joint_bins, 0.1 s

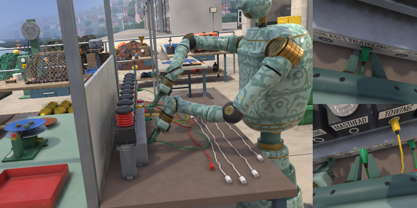R joints 105 27 -120 100 -143 67 -109, 577 -130 188, 57 0 -82, 0 -100 0, 16. L joints 44 2 -45 69 29 -83 68, 609 48 56, 58 -1 -82, 0 -100 1, 27. Torso joints 387. Base. Camera 616 1429 593, -3 -97 -25, -100 5 -7

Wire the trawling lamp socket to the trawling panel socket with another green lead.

128 128 128 128 128 128 128 0 125 130 131 140 131 117 131 63 128 128 128 128
